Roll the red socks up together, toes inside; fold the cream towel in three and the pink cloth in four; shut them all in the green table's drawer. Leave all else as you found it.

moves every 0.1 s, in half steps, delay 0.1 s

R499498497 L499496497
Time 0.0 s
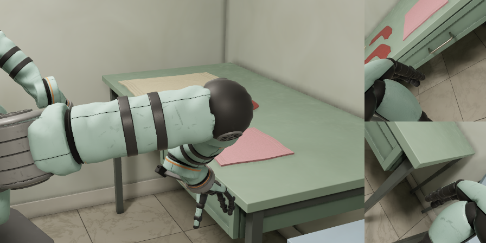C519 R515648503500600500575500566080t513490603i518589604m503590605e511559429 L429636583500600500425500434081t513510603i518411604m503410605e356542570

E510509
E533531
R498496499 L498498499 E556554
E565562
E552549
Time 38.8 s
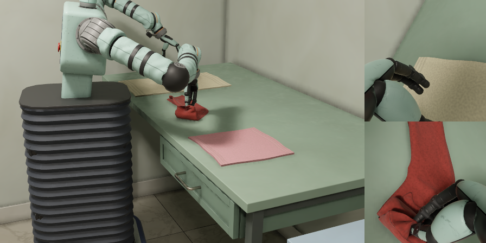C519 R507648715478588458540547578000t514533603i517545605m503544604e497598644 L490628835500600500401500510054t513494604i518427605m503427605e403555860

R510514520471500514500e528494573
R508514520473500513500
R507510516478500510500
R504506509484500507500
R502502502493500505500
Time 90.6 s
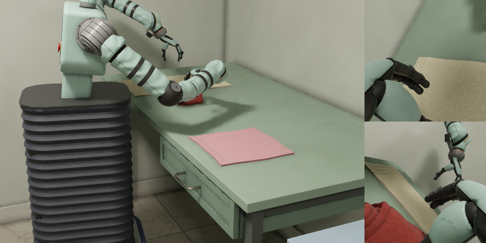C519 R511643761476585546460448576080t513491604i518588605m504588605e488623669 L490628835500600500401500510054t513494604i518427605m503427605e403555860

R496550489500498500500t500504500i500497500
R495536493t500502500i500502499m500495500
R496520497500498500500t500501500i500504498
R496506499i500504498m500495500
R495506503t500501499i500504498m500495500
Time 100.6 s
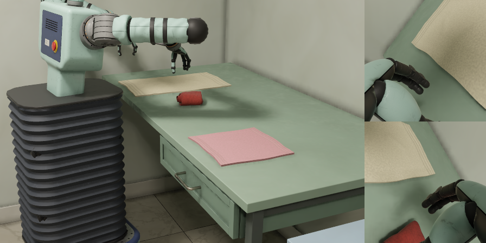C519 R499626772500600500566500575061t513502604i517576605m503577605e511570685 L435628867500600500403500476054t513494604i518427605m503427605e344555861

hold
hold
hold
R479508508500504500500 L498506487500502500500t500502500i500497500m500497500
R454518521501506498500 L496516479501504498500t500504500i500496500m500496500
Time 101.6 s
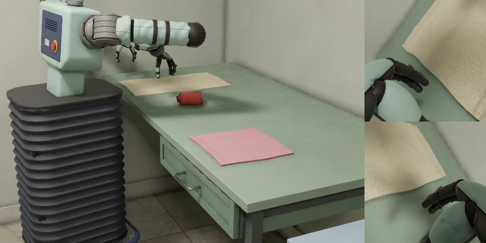C519 R481634782502600501573498569061t513502604i517576605m503577605e510578707 L434636860502600500402502480062t513498604i518424605m503424605e344558862

R415536542503512499500 L496532460501508498500
R417536540503512499500 L495530462501506498500
R418536539501510498500 L494530464499506497500
R433528532501508498500 L494524471499506497500
R451518522503506499500 L496516476501504498500
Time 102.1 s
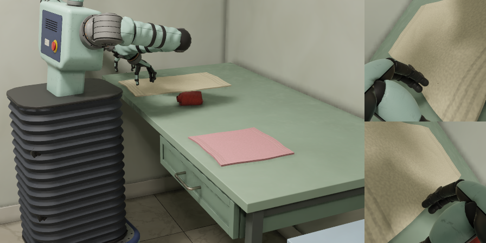C519 R456646795504600502580496559061t513502604i517576605m503577605e494589738 L432646850504600500401504487062t513498604i518424605m503424605e345567864

R476508509 L499506486
R493500500 L500500493
hold
hold
hold
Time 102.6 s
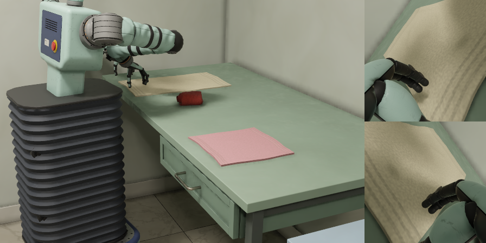C519 R451648797504600503582496558061t513502604i517576605m503577605e491591741 L432648848505600501401505489062t513498604i518424605m503424605e346569864

hold
R501516494t500506500i500495500m500494500 L496516495t500493500i500506500m500506500
R504536490i500490500m500489500 L494534491500498500500i500511500m500511500
R502542489500498500500t500506500m500493500 L493540489t500493500i500505500m500505500
R502536492t500505500i500496500m500495500 L494536491t500495500i500505500m500505500
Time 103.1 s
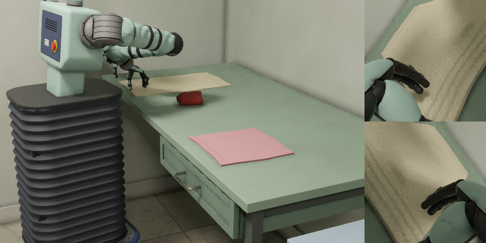C519 R452654796504600502581496558050t513507604i517569606m503570605e491595739 L431653847505600500401505488049t513492604i518431605m503431605e345575864

R500526496t500505500i500498500m500497500 L496526495t500498500i500501500m500501500
R498514496t500502500i500498500m500499500 L498514496t500494500i500505500m500503500
R498506496t500506500i500495500m500498500 L498506496t500500501i500501500m500501500
Rt501511499i500491499m500496500 Lt500493500i500504500m500503500
R501506498t501513498i500489498m500494499 Lt501487499i500508499m500505500
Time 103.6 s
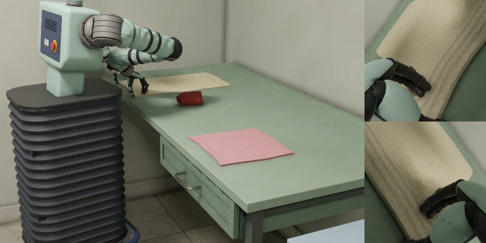C519 R452658796504600503581495559041t513512604i517566605m503567605e490597739 L430658846505600501401505488042t512488604i517434605m503433605e345578864

Rm500495499 Lt502484497i500511498m500506499
Rt500505500i500494500m500496500 Lt501500500i500499500m500499500
R499504497t500502500i500495500m500496500 Lt500502501i500500501m500501501
R503504499t500507499i500492499m500495500 L503504499t500500501i500502501m500503501
R508504502t500510497i500490498m500494499 L507504500t500499501
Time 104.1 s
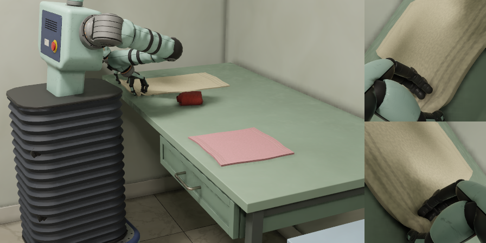C519 R452658796504600503581495558022t514524603i517558604m503560604e490597739 L431658846505600501401505488029t513480604i518440605m503438605e346578864

R508504502i500490499 L509506501t500497500i500504500m500504500
R506504501t501507499i500492499m500496500 L508506502t500495500i500504500m500504500
R506504501t501506499i500493498m500497500 L506506501i500504501m500504501
R503504502t501505499i500493498m500497500 L507506500m500503501
R503504502t501505499m500497500 L507506500t500494500i500504501m500504501
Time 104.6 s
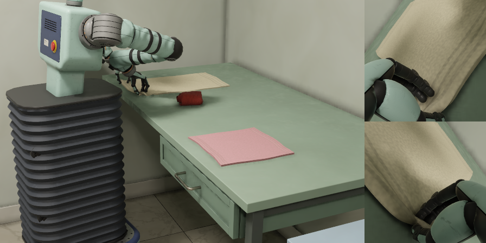C519 R454658797504600503581495558006t513532601i518549603m504553603e491597738 L433658846504600501401505488021t513479605i518447605m503445605e347579865

R506504501t501506499i500494499m500497500 L506506501t500495500i500505500m500504501
R506504501i500494499m500497500 L506506501t500495500i500505500m500504501
R505504503t502508498i500494499m500497500 L504506500t500495500i500505500m500504501
R505504503t502509497m500497500 L504506500t500494499i500504500m500504500
R504504500t502511497i499495499m500497500 L504506500t500494500i500505500m500504500
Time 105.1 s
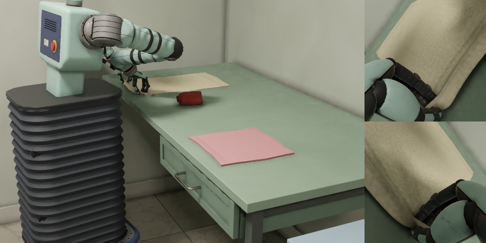C519 R455658798504600503581495558004t512530603i518545603m504549603e491597738 L435658846505600501401505488007t513473605i517455605m503453605e348580865

Rt502511496i499495498 Lt500494500i500504500m500504501
Rt502512496i499494498m500497499 L502506501t500498499i500504499m500504500
Li500499500m500505500
L500508500t500490497i500503499m500501499
Lt501483496i499506498m500502499
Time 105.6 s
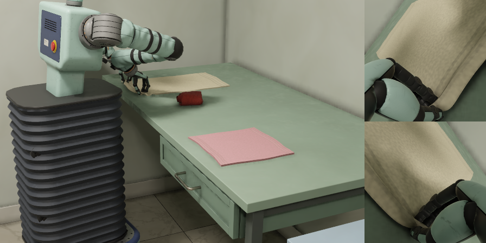C519 R456658799504600503581495558004t512530603i517545603m504548604e491597738 L436658846505600501401505488004t513475605i518459605m503458605e349581865

R501502498t502513496i500494498 L497504498t502477493i499510496m500503498
R498482496498500503500 L495484497500498504500t502477492i499511495
R491458495495500509500m500497500e509470505 L490460496498498511500m501504498
R485434493491500511500i499492497m500496499 L486434492499500513500t501478492
R480416490490500513500t502513495 L480416487499502516500t501478492m500504498
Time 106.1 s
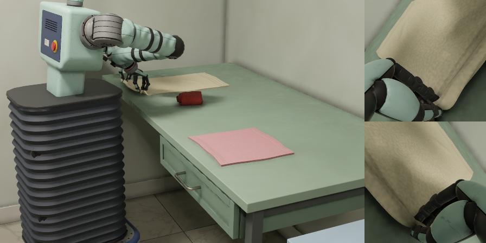C519 R455653798500600500581500559004t512531603i518546604m504549604e493591739 L434653846500600500401500487000t514471605i520459605m504458604e349573865

R473412486489500514500m500495499 L473412486497500520500m500504498
R467416485487500518500 L468414483496500521500
R461420483485500521500i500492497 L462420481496500526500t501478492
R458426481485500521500t502514495i500491497 L459428479496500526500
R463442484487500518500 L464442482496502521500
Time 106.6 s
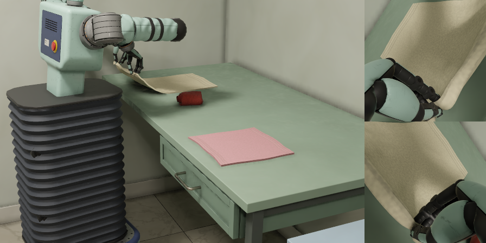C519 R446631794484598489579520557003t512530604i517545604m503547605e494574742 L425630843480598498403480487000t514471605i521459605m504458604e345554861

R472458488490500513500t502515495m500496498 L473456486497502517500m500505498
R485476493493500507500 L486474492498500511500
R495490497
Rt502516494m501496498 Lt501478492i496512495
Ri500491496 L499498497
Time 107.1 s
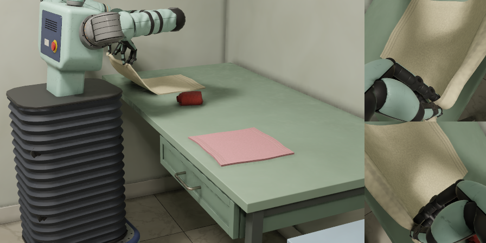C519 R440623793476595483578530556003t512530604i517544604m503547604e493569743 L420623841471596496405470488000t514471606i520459605m503459604e343551860

hold
Rm500495498 Li501513494
Rt502516494
hold
hold
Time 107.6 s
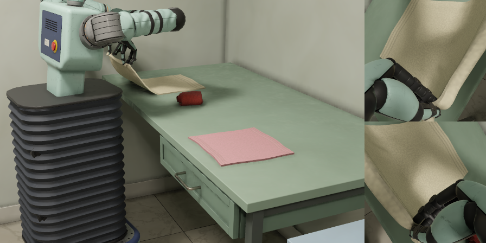C519 R440623793476595483578530556003t513530604i518544604m504546605e493569743 L420623840471596496405470488000t512470605i517457606m503458605e343551860

hold
hold
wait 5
R515514502e508530491 L516512505501500503500
R531532510499500502500 L537530513
R548546518497500505500 L554546519500500504500
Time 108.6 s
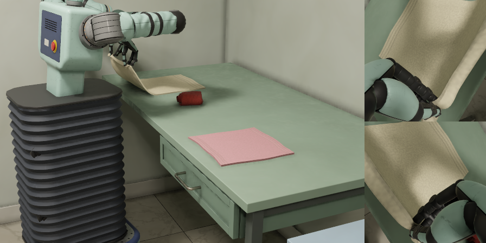C519 R443626793476595482577530556003t513530604i518544604m504546605e494571742 L422625841470595496406469488000t512470605i517457606m503458605e345553861

R560554521496500507500 L564554523500500507500
R568554523494500510500 L571552525500500512500e582576527
R571550525492500514500e503566472 L573548526499500516500e594566518
R573544526489500514500e498556480 L576544526500500519500
R575544527488500516500 L578542527499500521500
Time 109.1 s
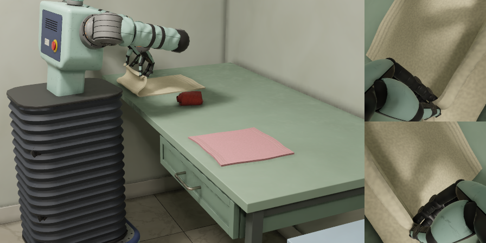C519 R462641801465590474573544552002t513530604i518544604m504546605e496591734 L443641850457590494411456488000t512470605i517457606m503458605e371577869

R572540528488500519500i499492497 L573538526498500522500
R567538525490500520500 L565538524496500521500
R555532517501502522500 L553532521489498514500
R543526510511506521500t502517494 L539524517480494509500
R529518506516508517500i499492497 L526516511479492504500
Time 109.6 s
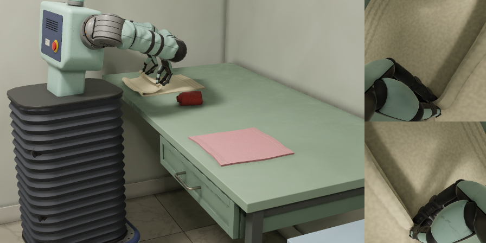C519 R478651807447580471563560549002t513529604i518543604m504546604e494599733 L459651856442580484420440493000t512470605i517457605m503458605e394587865

R518510502513508513500 L516510508484494499500
R508502498507504507500i499491497
R501498498 L501498498498500499500
Ri500491496m500496498
Rt502518494
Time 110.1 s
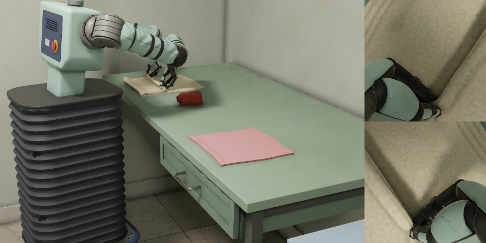C519 R480653808441578478561561551002t512529605i517543605m504545604e494602731 L461653857442578476421439495000t512470605i517457605m503458605e396589864

hold
hold
R499496497498500499500i498490496m500495498 L498494496503500499500
R499494497497498498500t501511496i498496498m500501500 L498494496506502501500t502485495i500507497m501500499
R497492498493496496500t500493500i499513502m500515502 L497492498508502502500t501505500i501488502m500485502
R497492498491496495500t500476500i500528501m500524502 L498492496510504504500t500524500i501471501m500470501
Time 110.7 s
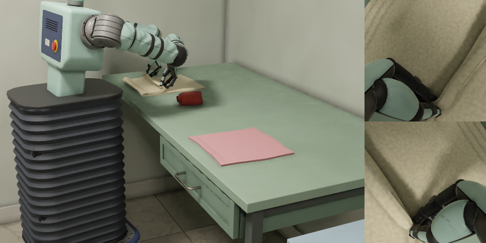C519 R480653808442578476561561550003t513530605i517545605m503547605e493601732 L461653857441578479421439494001t512470605i517456606m503456605e396588864

R497492498491496495500t500471500m500525501 L499492494510504504500t500529499i500469499m500474500
R497490498491496495500i500521498m500517499 L499490494511504502500i500477498m501484499
R498490499491496495500t500489499i500510499m500510499 L499490497511504502500m501490498
R498490499491496495500 L499490497510504504500t500504499m500494499
R503490499494498494500t500499500 L504490498508504502500i500499500
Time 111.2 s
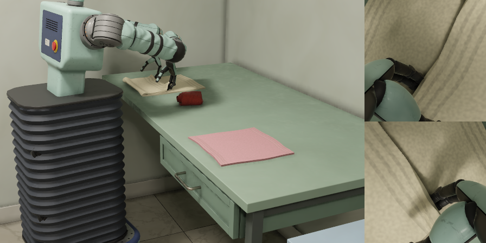C519 R480651808447578467562562547060t513502605i518576605m503575605e492597737 L461651857439578488422438491060t512497605i518424605m504426605e398586864

R507490500497498493500 L508488498506502499500
R522482506501498491500 L523482505505500491500
R537476513507500488500 L537476513505500484500
R545476514515500479500 L545474518504500474500
R552478515523500470500 L551478520505500465500
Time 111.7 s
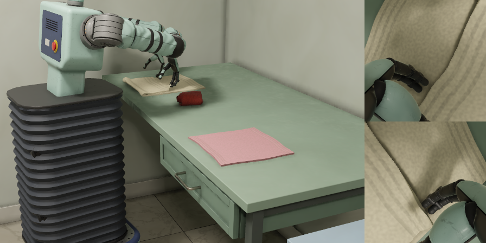C519 R487648811455583467567556549062t512502605i518576606m503576605e493593738 L468647859445583493417445489062t512498604i518423605m503423605e399585864

R563486520525500466500 L561488526506500459500
R577496524525500466500 L572496532506500457500
R586504525525500466500 L581502536506500457500
R586508525525500466500 L581508536507500458500
R573506519521500470500 L567508529508500465500
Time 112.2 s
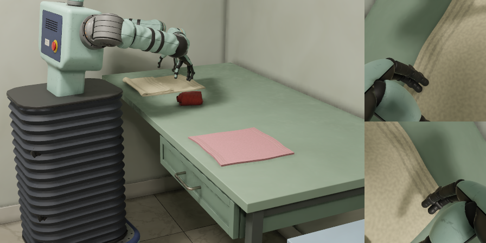C519 R508647818484598488579520558062t512502605i518576606m503576605e495594735 L488647868480598497403479488062t512498604i518423605m503423605e402592861

R549504512515498479500 L546504521504500474500
R523502505509500489500 L523500509502500485500
R506498499 L504498500
R499496497501500498500
hold
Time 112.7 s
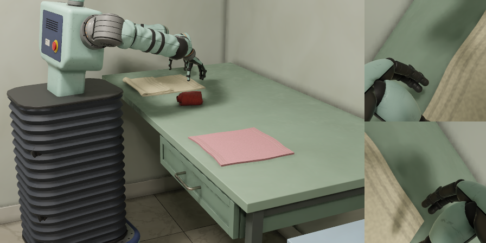C519 R518648822496600497581505559062t512502605i518576606m503576605e495595734 L497648873495600499401495487062t512498604i518423605m503423605e404595859

hold
hold
L500496496
hold
hold
L499496497
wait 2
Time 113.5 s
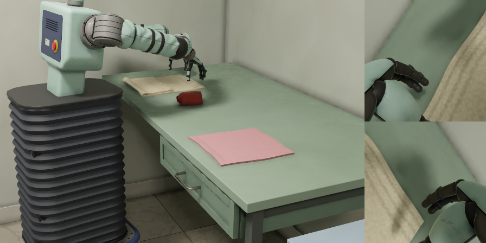C519 R518648822496600497581505559062t512502605i518576606m503576605e495595734 L498648873495600499401495487062t512498604i518423605m503423605e405595859

B504499500
B514498500
B524497500
B526496500
L506502501 B517497500
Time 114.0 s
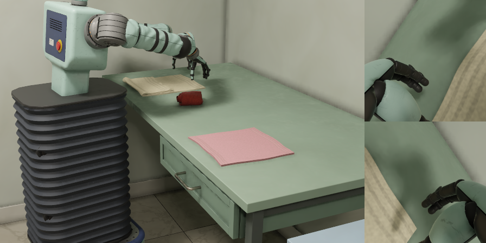C519 R526649825496600497581505559062t512502605i518576606m503576605e502595738 L506649876495600499401495487062t512498604i518423605m503423605e413595862

hold
hold
hold
hold
hold
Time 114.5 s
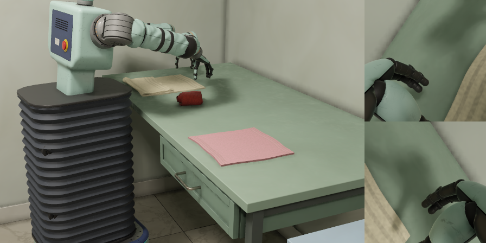C519 R526647825497600497581504559062t512502605i518576606m503576605e504595738 L506647876496600499401496487062t512498604i518423605m503423605e413595863

hold
hold
hold
hold
hold
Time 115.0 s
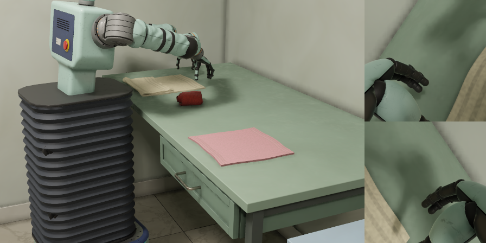C519 R527648825497600497581504559062t512502605i518576606m503576605e504595738 L507648876495600499401495487062t512498604i518423605m503423605e414595863

R496498500t500505500i500496500m500495500 L489498498500498500500t500494500i500505500m500506500
R491502504500498500500t500511500i500490500m500489500 L479500499i500511500m500511500
R486516503500496500500t500504500i500499500m500496500 L474516500501498498500t500494500m500505500
R487530502t500505500i500498500m500499500 L476532501501496498500t500494500i500504500m500505500
R491536499t500500499i500498500m500497500 L485538498t500495500i500502500m500503500
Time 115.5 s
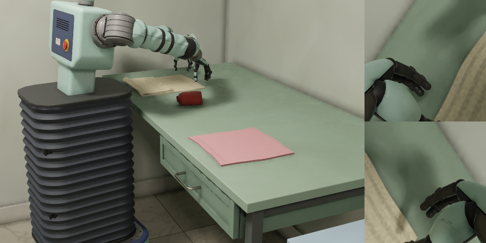C519 R524652827496600497580505560049t513509605i518572606m503570606e502597739 L502652877496600499401496485047t512491604i518433605m503431605e409597865

R497538498t500504500i500497500 L495536497t500498500i500502500m500501500
R499528497i500497500 L499526497t501494500i500506499m500502500
R499514497 L499514497t500499500i500501500m500501500
Rt501509499i500494499m500497499 Lt501493500i500503500m500503500
R498504496500498500500t501515498i500490499m500495499 Lt501490499i500505500m500504500
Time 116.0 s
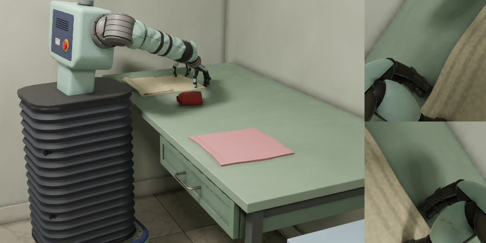C519 R524658827497600497580504560041t513513605i518568606m503566605e500600740 L502658877496600500401496485039t512487604i518436605m503434605e409600863

Rt501517497i500489499m500494499 Lt501492499i500505499
R502504497500500500500t500496500i500502500m500502500 Lt500495500m500502500
Rt500489502 Lt500498500i500502500m500502500
Rt500496502i500499501m500497501 L497504498t500496500i500502500m500502500
R494504491t500501501m500496501 L490504496t501490498i500506499m500504499
